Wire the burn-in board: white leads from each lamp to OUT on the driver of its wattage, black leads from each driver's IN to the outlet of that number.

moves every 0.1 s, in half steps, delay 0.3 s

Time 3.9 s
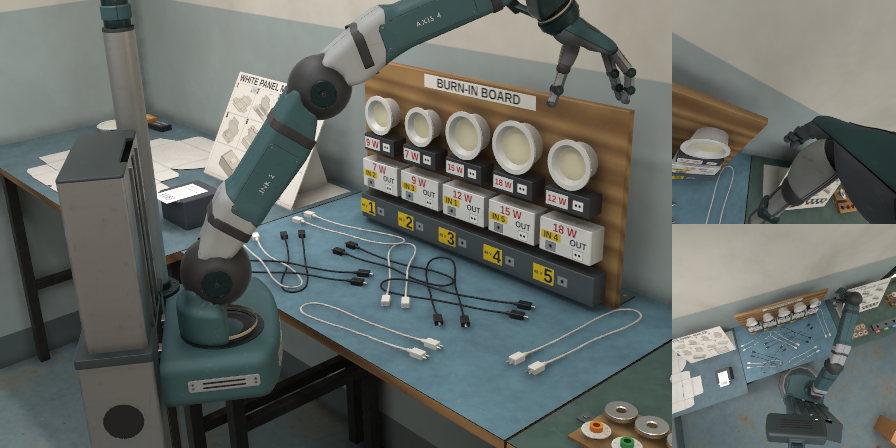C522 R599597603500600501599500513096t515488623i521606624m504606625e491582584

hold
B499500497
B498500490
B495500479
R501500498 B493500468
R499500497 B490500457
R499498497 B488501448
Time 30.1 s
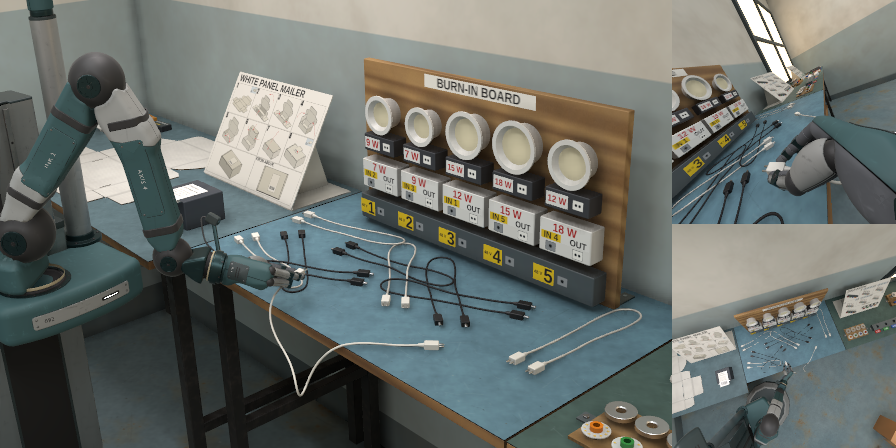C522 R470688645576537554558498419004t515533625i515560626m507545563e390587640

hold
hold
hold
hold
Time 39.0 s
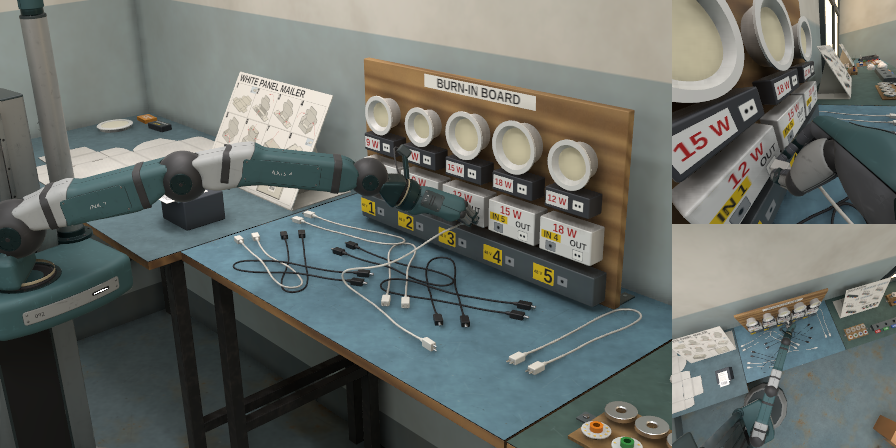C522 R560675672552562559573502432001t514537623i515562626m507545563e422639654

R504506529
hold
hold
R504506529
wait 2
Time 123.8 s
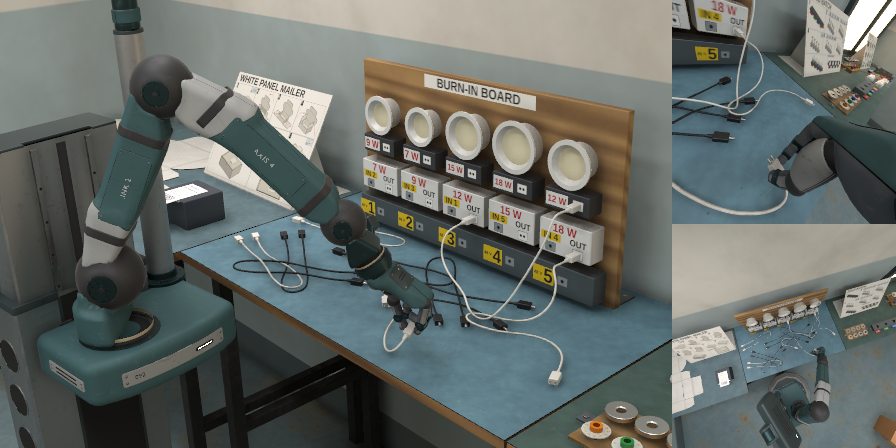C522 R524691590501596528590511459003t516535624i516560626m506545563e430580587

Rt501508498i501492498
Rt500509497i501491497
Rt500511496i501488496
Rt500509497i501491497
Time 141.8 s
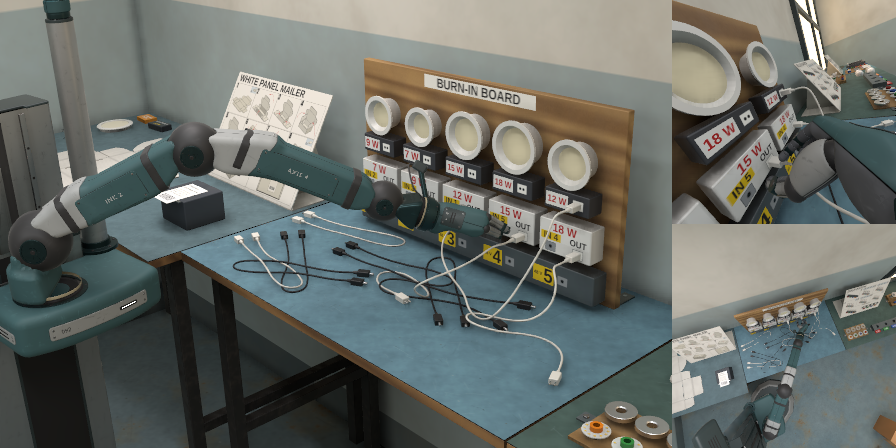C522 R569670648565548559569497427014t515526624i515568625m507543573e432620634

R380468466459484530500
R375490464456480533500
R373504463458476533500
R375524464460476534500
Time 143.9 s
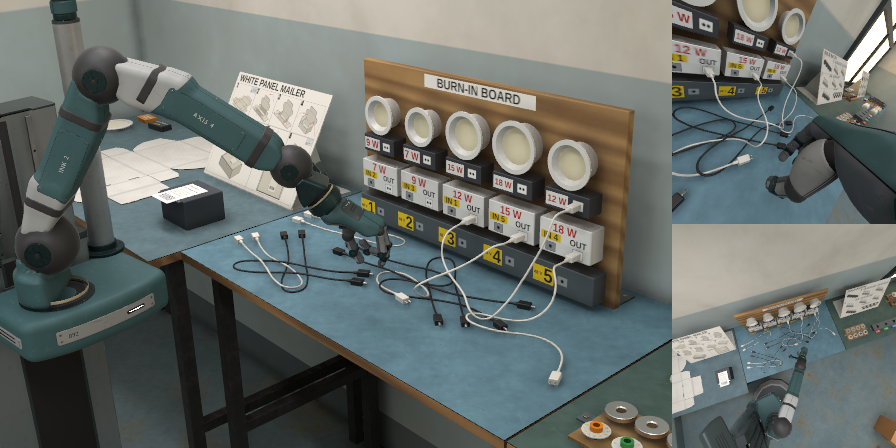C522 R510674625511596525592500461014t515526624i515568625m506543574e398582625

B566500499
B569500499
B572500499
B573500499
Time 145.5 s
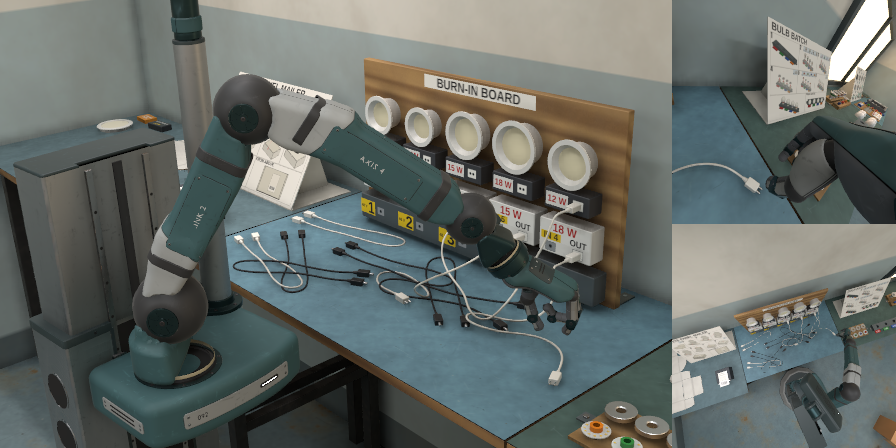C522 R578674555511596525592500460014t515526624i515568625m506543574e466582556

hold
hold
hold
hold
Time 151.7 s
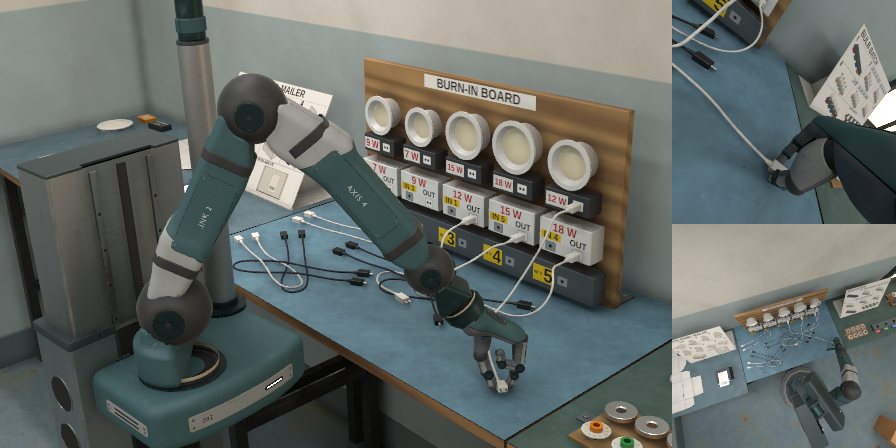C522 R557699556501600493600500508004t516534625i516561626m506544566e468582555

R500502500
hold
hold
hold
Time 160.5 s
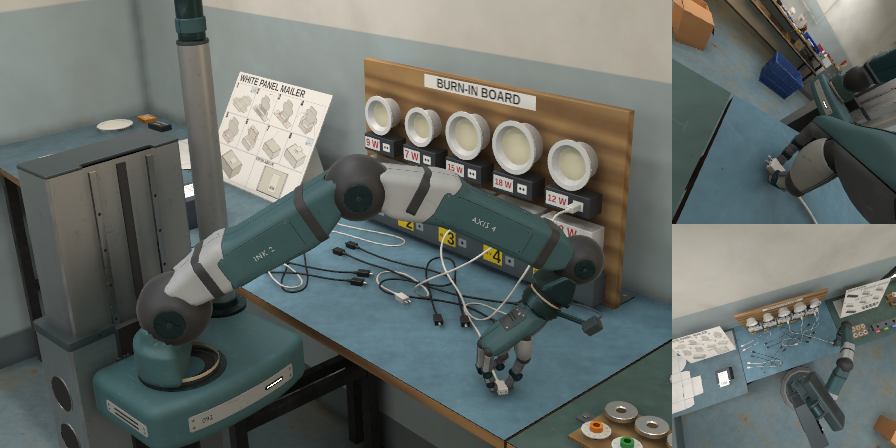C522 R557699555497599513402500481003t515533624i516559626m506544571e503614556

R485466488t502506498i501494498m500500497
R493482495m500500497
hold
hold
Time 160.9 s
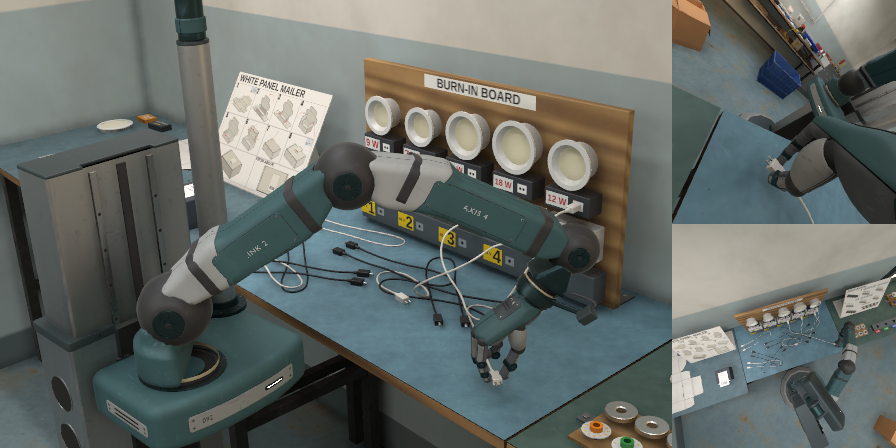C522 R554692552498599514401500483004t515533624i516559626m507544568e500609555

hold
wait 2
R503500503520474482500t502509498i501492498
R509502505537444465500t502510498i501491498
R510498508542428456500t501511497i501490497m500501498
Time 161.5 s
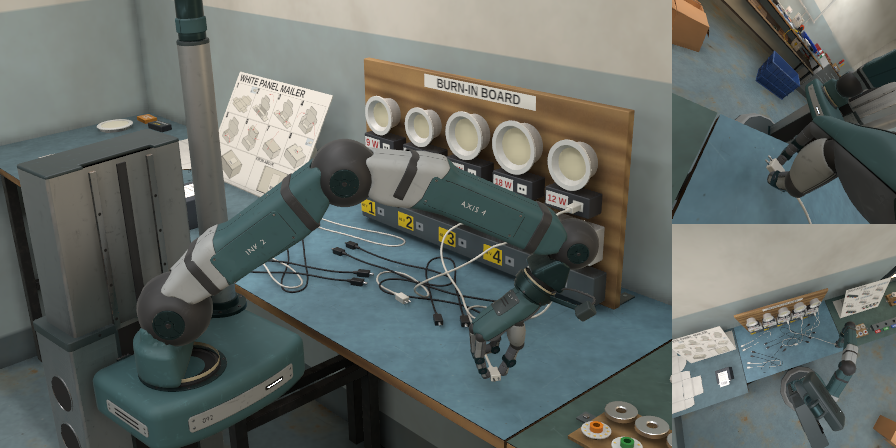C522 R553691552497599514401500483004t515532624i516559626m507544565e499607554

R512500509536424456500t501512497i502488496
R513500511529420455500t501514496i502486495
R513500511523418455500t502516495i503484494m500500499
R515500512516416457500t502518494i503483494
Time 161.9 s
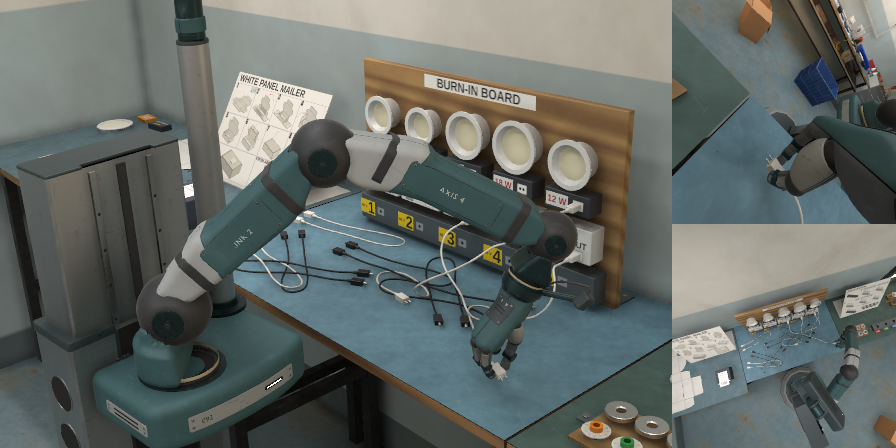C522 R555691554509593535414524456004t516533624i515560626m507544565e492599554

R517500513510414457500t502520493i503481493
R518498515503414456500
R517498517496414458500
R517498517492414459500t502519493
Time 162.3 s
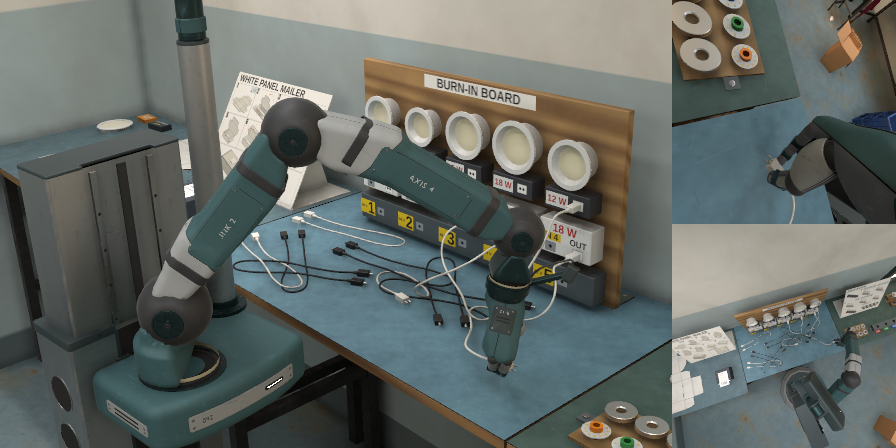C522 R559691557507581558470557424003t516533624i516559626m507545563e482591553

R515498516485414460500
R515496518480416461500
R514496520475418459500
R514498520470420459500
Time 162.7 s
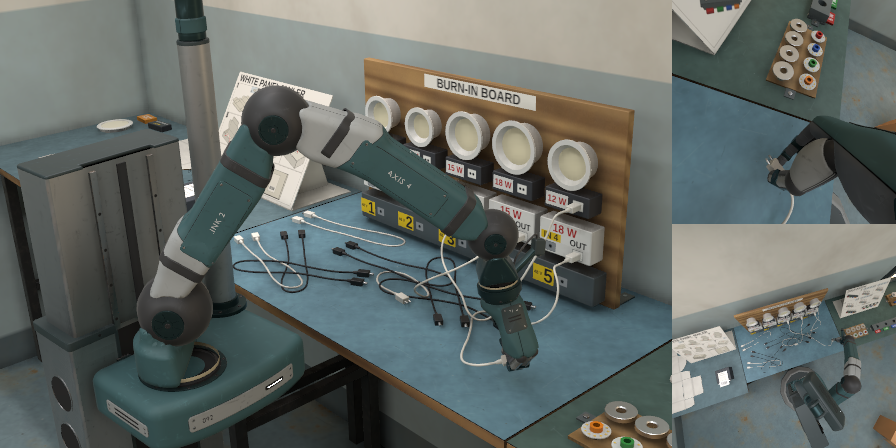C522 R562690560495582556536554424003t516534624i516559626m507545563e476586554

R513502522466422460500
R511512521463428463500
R508526520465438468500
R503538514478462479500
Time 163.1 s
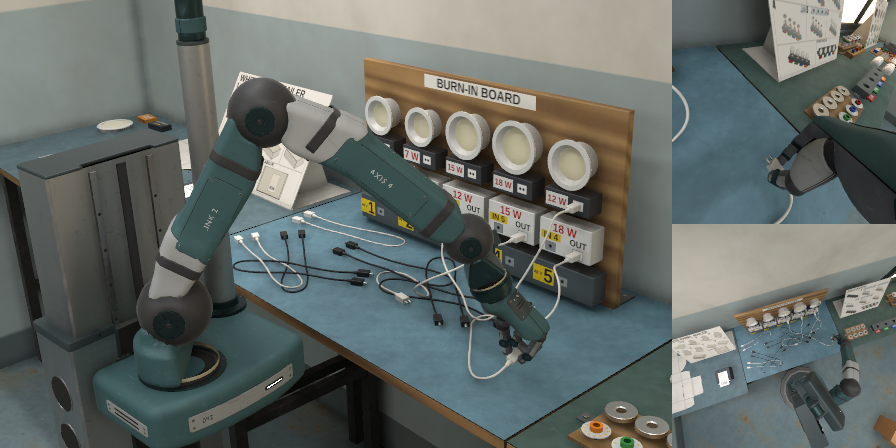C522 R565690563492593535585525453003t516534624i515559626m507545563e471584555

R502542507491486490500
R499528502499498497500t501513496i502486495
R500512500t501508498i502490497m500500499
Rt501509497
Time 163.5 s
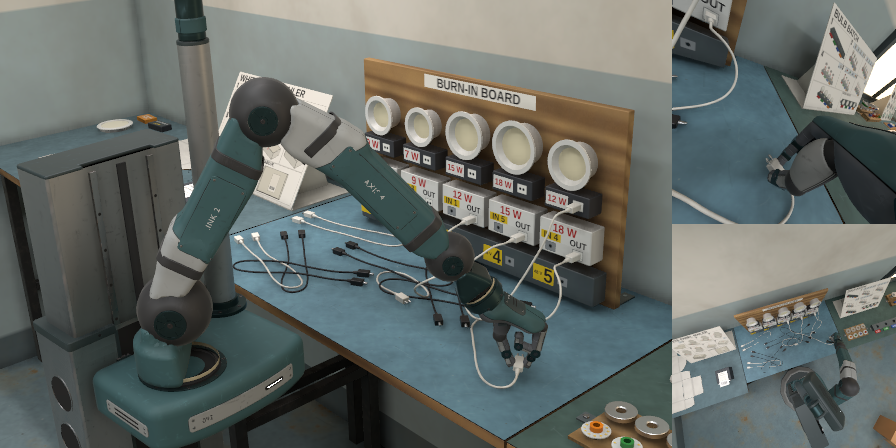C522 R566695566501599515599501484003t516534624i515559626m507545563e472584557

Rt501512497i502488496
R498502499502502501500t501513496i502486495
R498504499512516496500i502487495
R497506497524532492500t501512496i502488496
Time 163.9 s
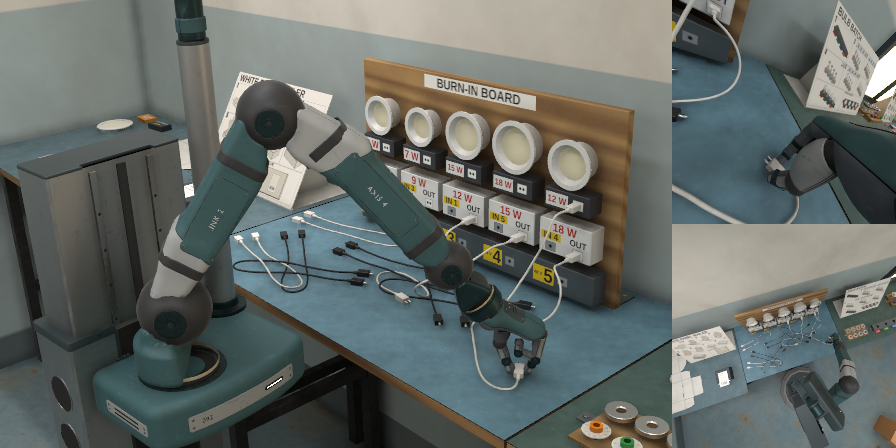C522 R567699566502599514599500485004t516533624i516559626m507545562e474585557

R496506494531540490500t501511497i502489497
R494506493534540489500t501510497i501490497
R494506493533538485500t501509497i501490497
R493506495535538481500t501508498i501492497m500500501
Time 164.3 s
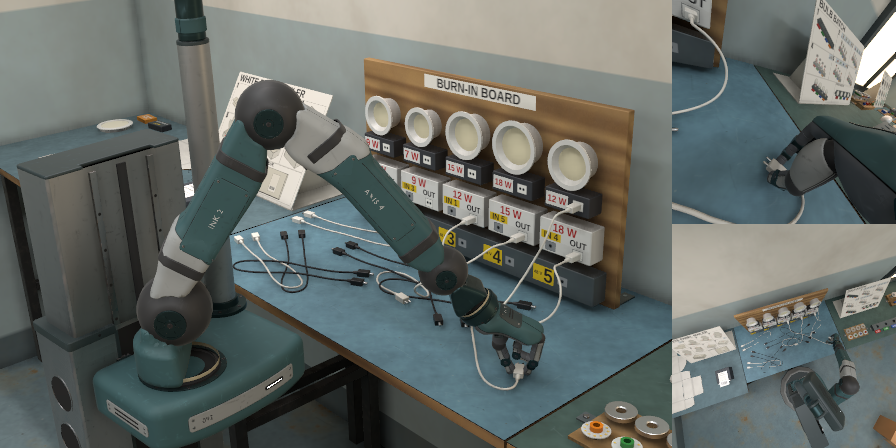C522 R566699566509597524596499471004t516533624i516559626m507545562e473585557

R493508495536534479500i501491497
R496508494534532476500
R496510494536530473500i501492498
R496510494535528470500
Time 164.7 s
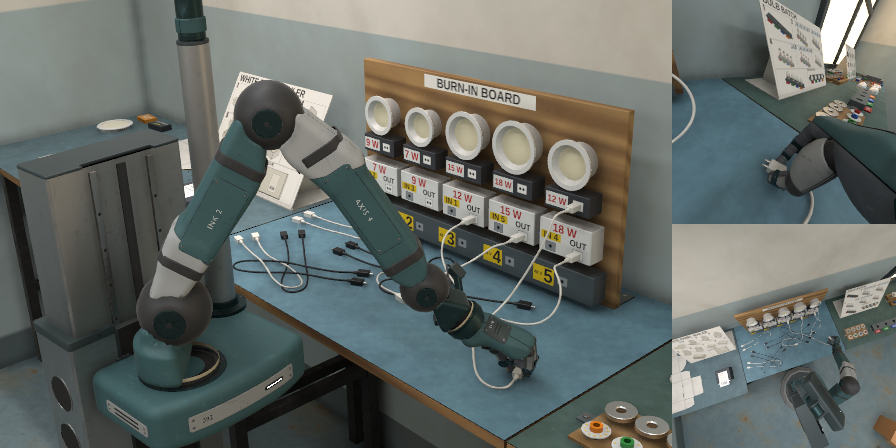C522 R566699565525588540586499449004t516533624i516559626m507545562e473585556

R498510495534524466500
R500512494535520464500
R501512492535518464500
R501512492532514465500
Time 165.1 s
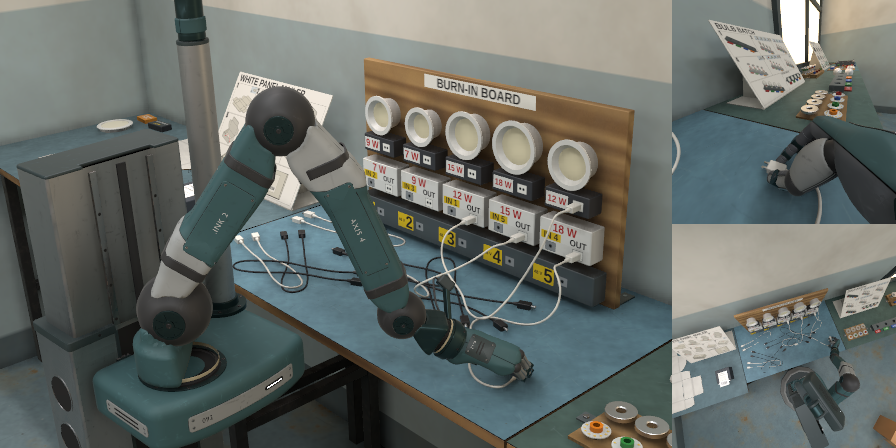C522 R566699565549570552573499432004t516533625i516560626m507545563e477587555

R500508494522508476500
hold
Rt499507498i501491497m500500501
hold
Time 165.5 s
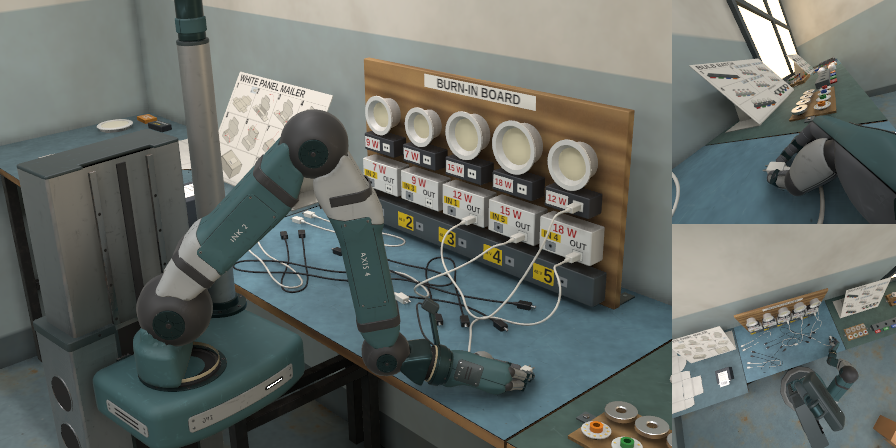C522 R567700564572539558563499422004t516533625i516559626m507545563e489596555

R500500500500500500500t499505499i501493498m500499502
Rm500499503
Rt500510497i502489497
R500498500t500510497i502489497m500501500
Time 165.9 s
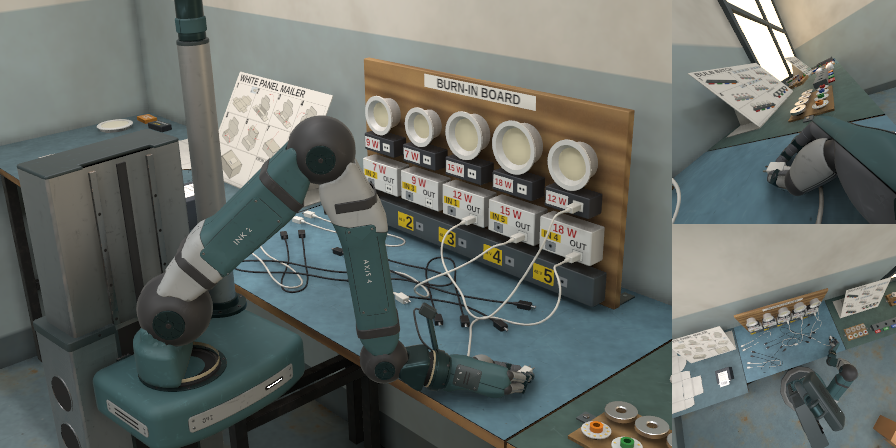C522 R567700563573537558562499422003t516533624i516558626m507545564e491598555

R493480495t500512497i502487496m500501498
R487456489500502500500t500510497i502489496
R482440485501504498500m500500498
R481440487
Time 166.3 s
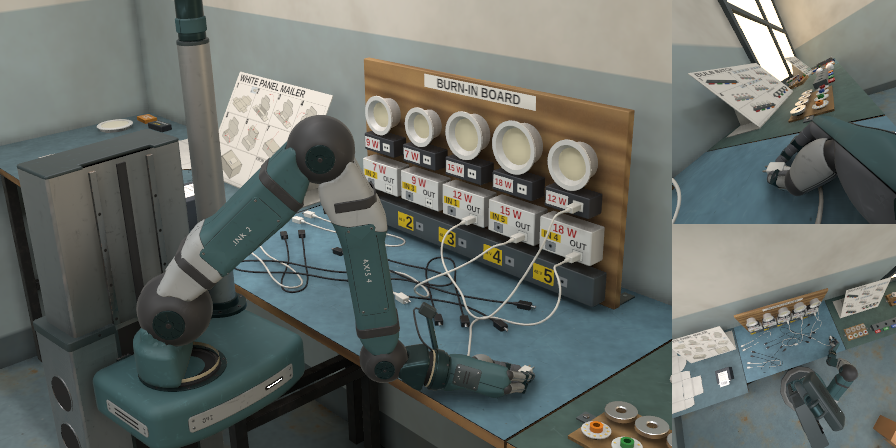C522 R567700563573537558562499422004t516533625i516559626m507545565e491598555

R488462491500502500500
R495484496
hold
R500500500
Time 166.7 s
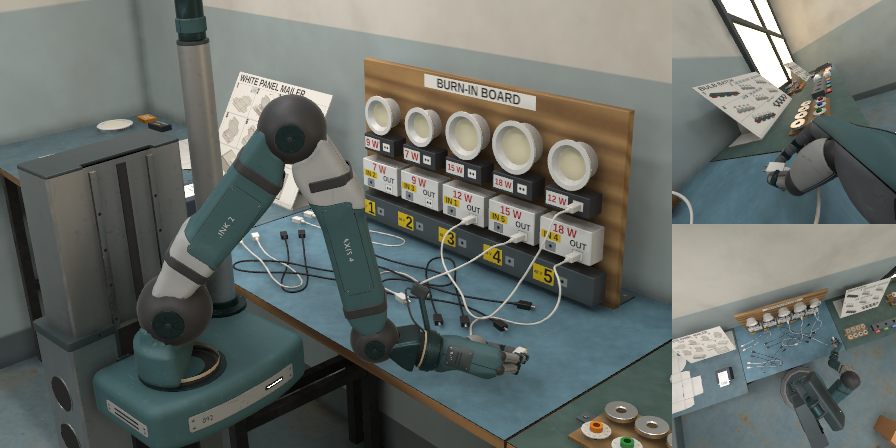C522 R564689561574536556561499421004t516533625i517558626m507545563e481590554

hold
hold
hold
hold
hold
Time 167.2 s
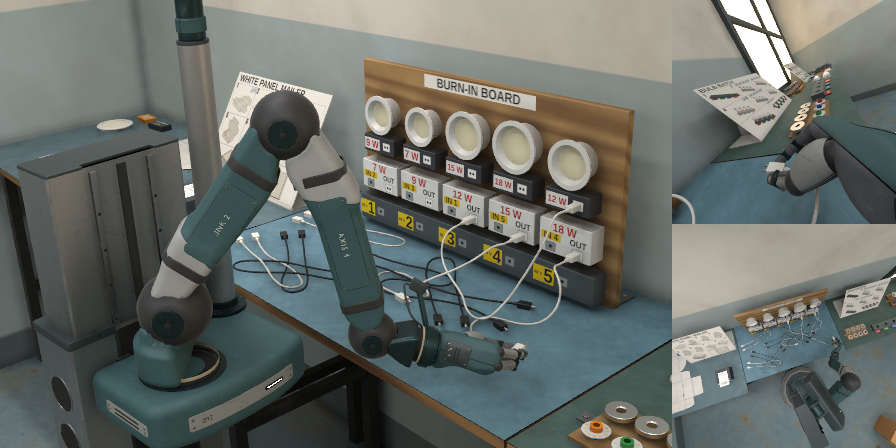C522 R563688560574536556561499420004t516532625i517558626m507545563e479588554

R541474498497500503500
R583448495495498507500
R603432493492498510500t501512497i501489497
R603432491492498510500t501514496i501487496
R603430491492498510500t501515496i502485495
R603432491492498510500t501517495i503482494
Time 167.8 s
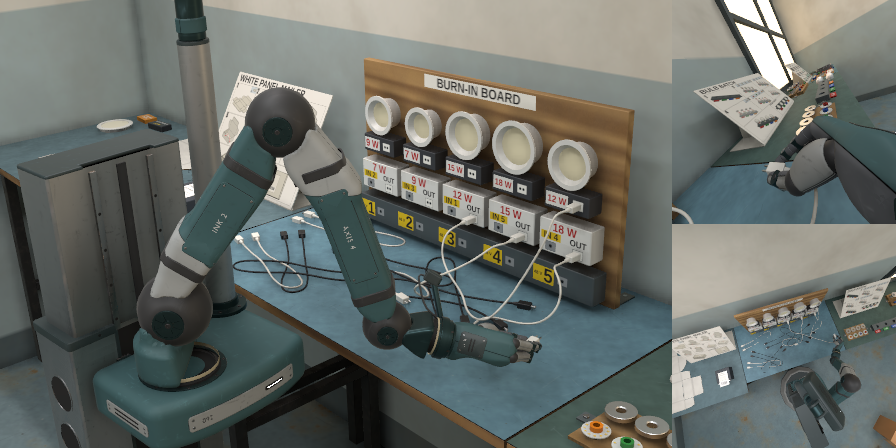C522 R571683560573539556561499421004t516532625i517558626m507545563e476587554

R602432491492498510500t501518494i503481493
R604432490493498508500t501520493i503479492
R604430490495498509500
R597436491495498509500
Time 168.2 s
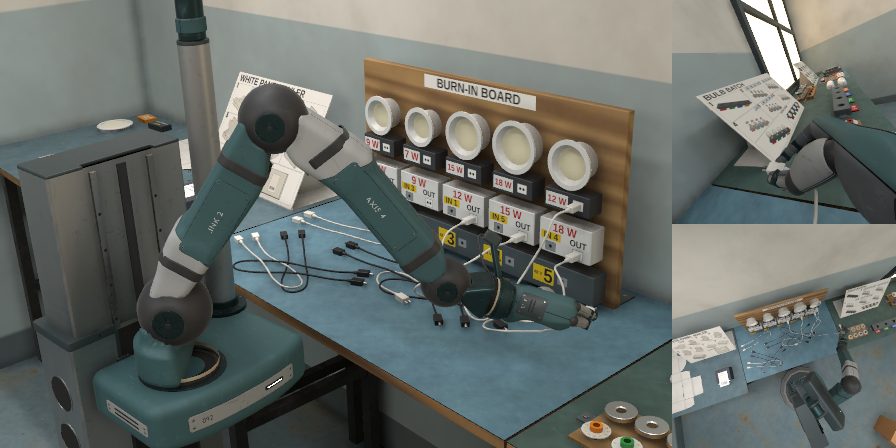C522 R592670559569547555563499422003t516533625i516558626m507545563e475586554

R560458493496498505500
R524484494
hold
Rt502515495i503485494
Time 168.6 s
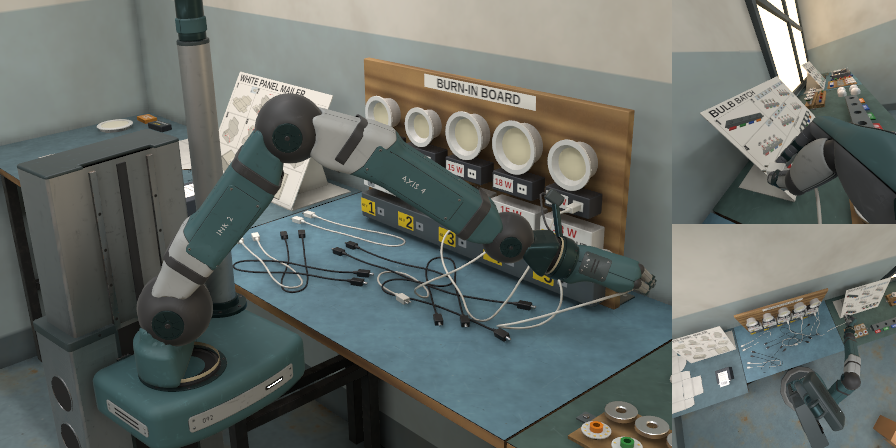C522 R613657558565554554564500423003t515533625i516558626m507545563e481590554

R501500498500500500500t501510497i502490496
hold
hold
B499500500
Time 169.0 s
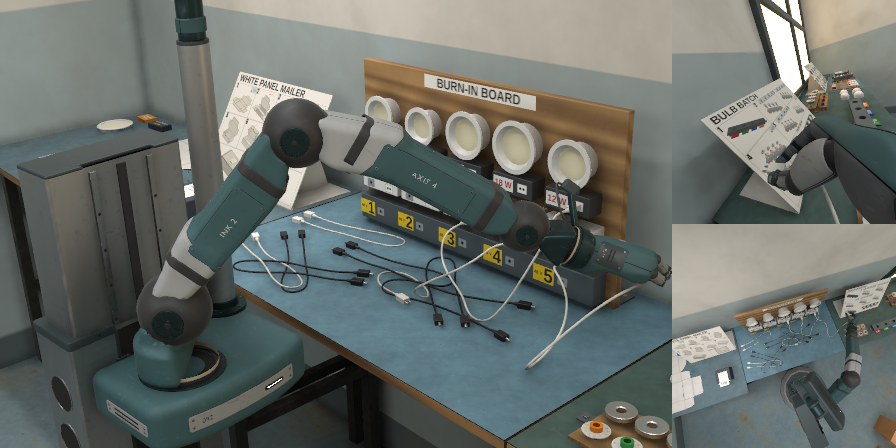C522 R616655558565554554564500423003t515533625i516558626m507545563e483591553

B493500500
B484500500
R497498503 B473500500
B463500501
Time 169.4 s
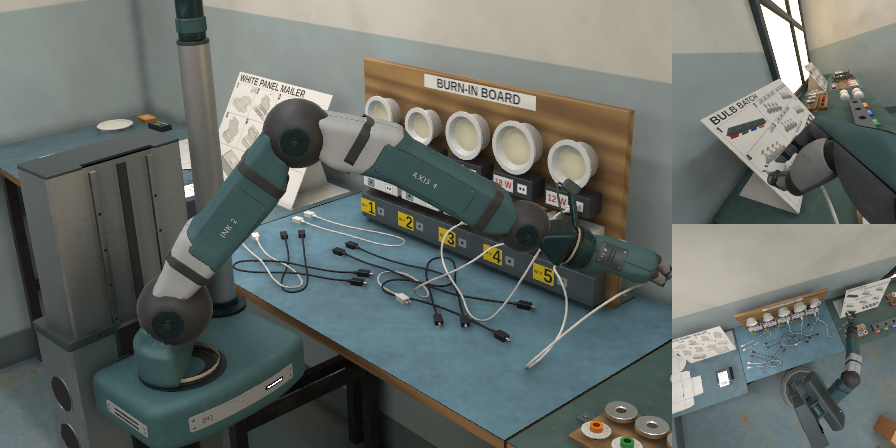C522 R616655558565555554564500423004t515533625i516559626m507545563e483591553

B454500501
B447500501
B441500501
B435500501
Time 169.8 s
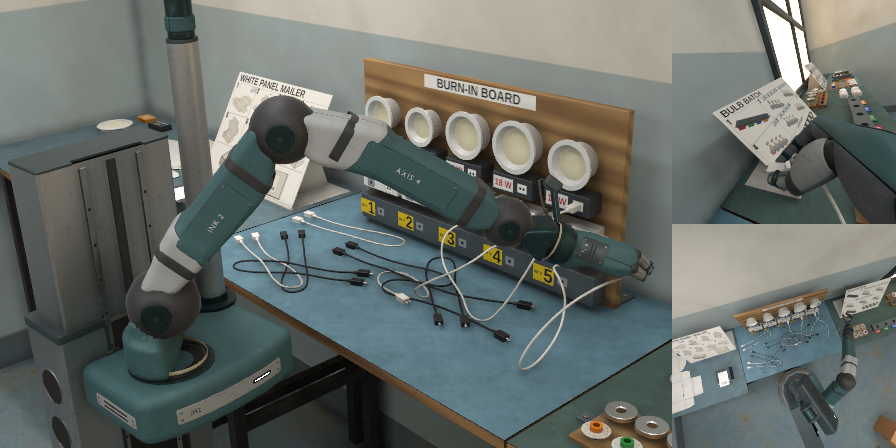C522 R611655563564555554564500423004t515533625i516559626m507545563e476591561

B431500501
B428500501
B427500501
B427500501
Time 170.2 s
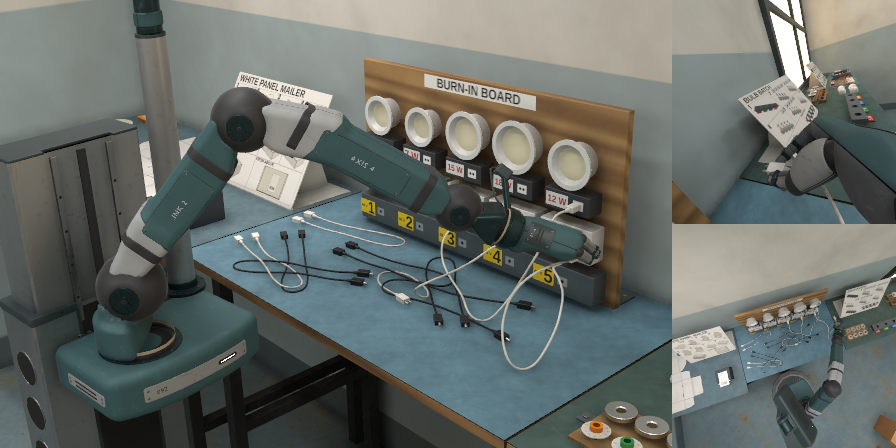C522 R593655582564555554564500423004t515533625i516559626m507545563e459591578

B429500501
B433500502
B438500502
B444500501
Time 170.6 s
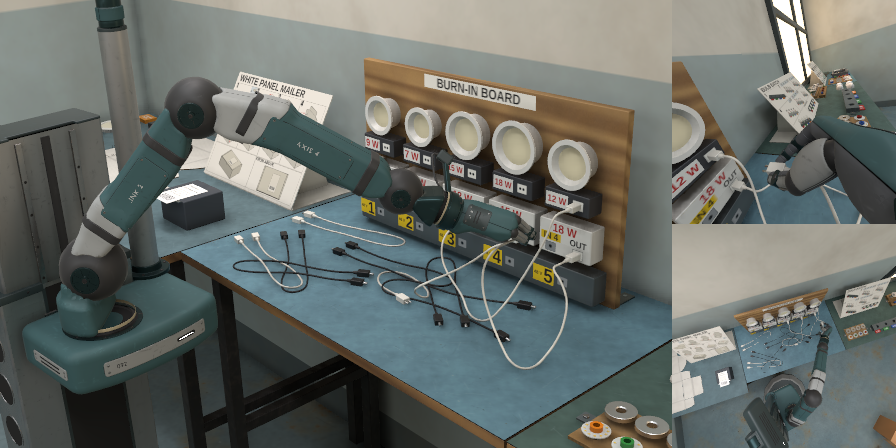C522 R572655604564554554564500424004t515533625i516559626m507545563e438591599

B451500501
B459500500
B469500500
B478500500
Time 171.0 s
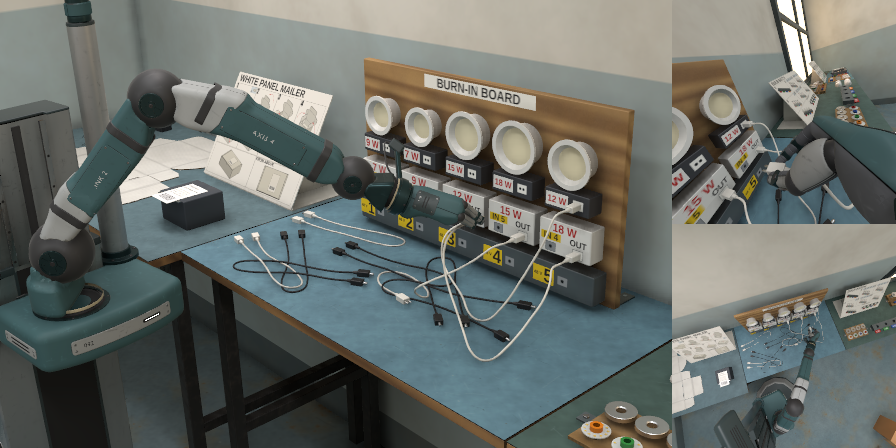C522 R553655623564554554565500424004t515533625i516559626m507545563e420591618

B489500500
hold
hold
hold
